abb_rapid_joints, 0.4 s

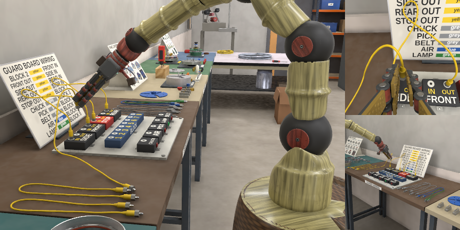R joints 49 3 34 82 50 32 -69, 593 -468 1034, 68 -16 -71, -27 -96 -5, 12. Torso joints 92. Base. Camera 573 812 1322, -22 -94 -27, -97 22 1
MoveAbsJ [48.7,3.1,33.7,82.5,50.3,32.0,-68.7], vmax, fine, tool0;
g_MoveTo 12.3;
Set_torso [91.9];
Set_base [0.0,0.0,0.0];

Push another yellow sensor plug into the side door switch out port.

MoveAbsJ [49.6,-0.2,47.8,78.9,78.2,25.9,-98.3], vmax, fine, tool0;
g_MoveTo 0.4;
Set_torso [90.5];
Set_base [0.0,-0.1,0.0];
